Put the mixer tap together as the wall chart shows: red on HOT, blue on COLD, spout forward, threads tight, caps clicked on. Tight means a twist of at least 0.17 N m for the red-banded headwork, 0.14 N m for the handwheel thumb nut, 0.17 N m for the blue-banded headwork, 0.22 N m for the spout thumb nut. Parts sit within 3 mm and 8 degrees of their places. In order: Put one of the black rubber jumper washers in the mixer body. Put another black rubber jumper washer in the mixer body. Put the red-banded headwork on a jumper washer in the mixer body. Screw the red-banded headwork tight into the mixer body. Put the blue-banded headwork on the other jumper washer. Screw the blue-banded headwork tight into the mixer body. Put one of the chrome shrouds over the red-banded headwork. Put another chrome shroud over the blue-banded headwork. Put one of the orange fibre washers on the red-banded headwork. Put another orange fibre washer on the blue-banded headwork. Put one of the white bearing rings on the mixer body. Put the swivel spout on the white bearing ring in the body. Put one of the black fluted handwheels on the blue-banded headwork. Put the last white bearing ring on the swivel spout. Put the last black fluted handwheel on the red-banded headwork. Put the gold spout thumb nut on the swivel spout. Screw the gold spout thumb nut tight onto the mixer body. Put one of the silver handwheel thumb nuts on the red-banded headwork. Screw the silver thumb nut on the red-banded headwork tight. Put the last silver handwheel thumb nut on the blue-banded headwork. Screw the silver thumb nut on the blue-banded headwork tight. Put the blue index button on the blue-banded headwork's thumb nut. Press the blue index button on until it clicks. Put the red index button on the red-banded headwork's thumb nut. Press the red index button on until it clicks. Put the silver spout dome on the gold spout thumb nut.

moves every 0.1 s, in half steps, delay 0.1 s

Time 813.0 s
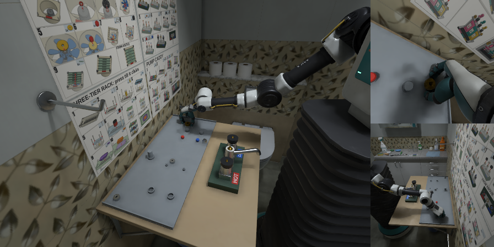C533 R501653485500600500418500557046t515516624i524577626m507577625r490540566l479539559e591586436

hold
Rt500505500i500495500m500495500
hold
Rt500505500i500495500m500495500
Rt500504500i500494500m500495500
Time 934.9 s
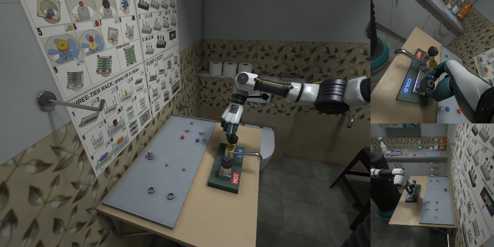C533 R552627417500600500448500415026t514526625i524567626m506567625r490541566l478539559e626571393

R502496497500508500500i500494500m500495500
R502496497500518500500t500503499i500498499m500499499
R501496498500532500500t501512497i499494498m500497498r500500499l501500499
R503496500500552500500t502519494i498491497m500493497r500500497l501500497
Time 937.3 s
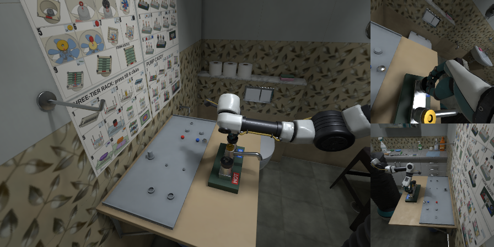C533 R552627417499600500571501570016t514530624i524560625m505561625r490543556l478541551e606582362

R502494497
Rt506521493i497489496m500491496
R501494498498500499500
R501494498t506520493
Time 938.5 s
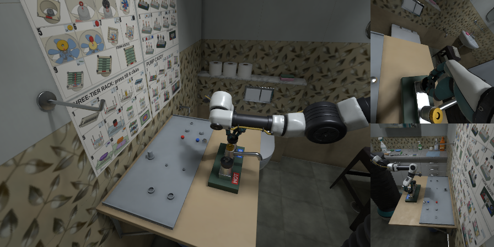C533 R552627418500600500582500557022t514528624i523564626m505565625r490543556l478541551e601577363

R504498495500412500500i500502500m501500500r500500503l500500503
R502496497500398500500m501500500r500499504l500499503
R504496498500392500500m501501500r500497505l501497504
R501496498500392500500r500498505l501498505
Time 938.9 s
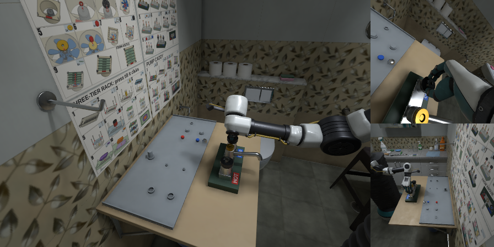C533 R552627417500600500542500591026t514526624i523567626m506566625r490542557l478541552e618590363

R501496498500390500500r500499505l500500503
R501496498500392500500r500500504l500500503
R501496498499392502500
R500496497499392502500r500500502l500500502
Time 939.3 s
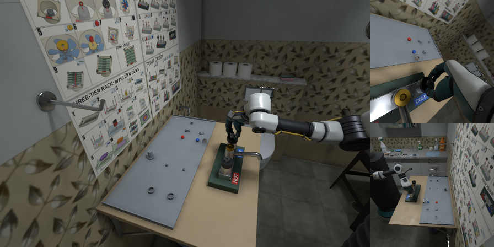C533 R552627417501600500455500589026t514526624i523567626m506567625r490540564l478540557e640593373

R500496497499398502500l500500502
R501496498499406502500
R500496500499412502500
R499496502497420500500
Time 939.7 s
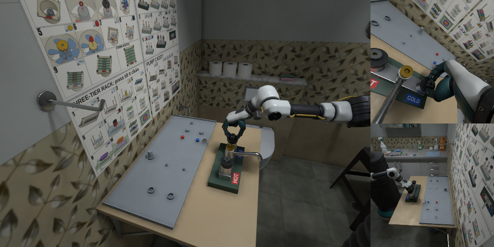C533 R552627417501600501406500533027t514526624i523567626m506567625r490540566l478539560e654582390

R499496502497424500500
R500496500497426500500
R502496501498426499500
R499496502498424499500
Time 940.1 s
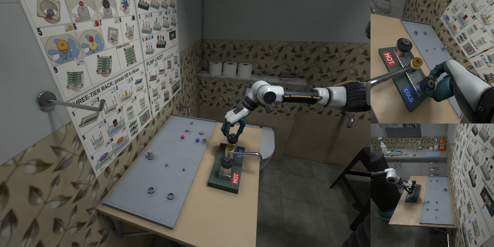C533 R552627417500600501403500476027t514526624i523567626m506567625r490540566l478539560e650574398

R500496500500418500500
R500496497500412500500
R500494497500424500500
R499494494498460499500
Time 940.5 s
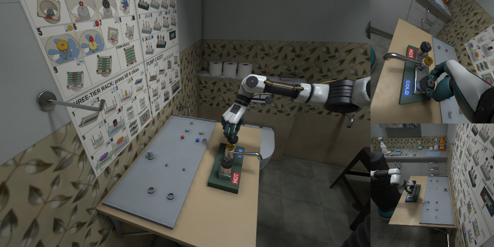C533 R552627418500600501434501425027t514526624i523567626m506567625r490540566l478539560e633572395

hold
hold
hold
hold
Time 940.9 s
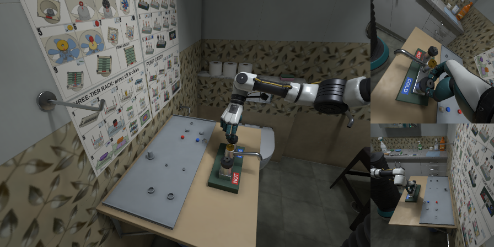C533 R552627417500600500448500415027t514526624i523567626m506567625r490540566l478539560e625571392

R502496497500502500500t501505500i501495500m500496500
R502496497500506500500
R501496498502514501500i500494500m500496500
R501496498502526501500t501500500i500498500
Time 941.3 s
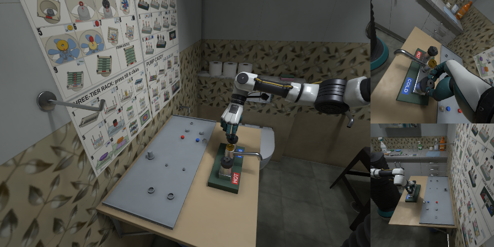C533 R552627417500600500446500416021t515528624i524564626m506564625r490540566l478539560e626571393

R504496498500550500500t501508498i499496499m500498499r500500499l501500499
R504498498500570500500t501516495i499492497m500494497r500500497l501500497
R502498497500576500500t502522493i498489496m500492496
R502496497499578502500t503520493r500500497
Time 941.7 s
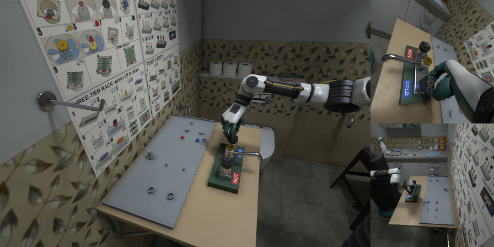C533 R552627418501600500421501439018t514530624i524563626m506562625r490540565l479539559e639573396

R501496496500578503500t504520494i498489497m499491497r500500497l501500497
R501496496502578501500r500500497
R499496494502578501500t505520494i498489496r500500497
R499496494502582501500t505520493r500500497l500500498
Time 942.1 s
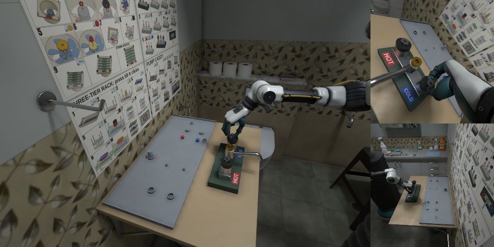C533 R552627418501600500400501491016t513531624i524562626m506562624r490540561l479539555e652575397

R498496496500588500500
R498496496500596500500
R498496496502602501500r499501498l500501498
R498496496502606501500
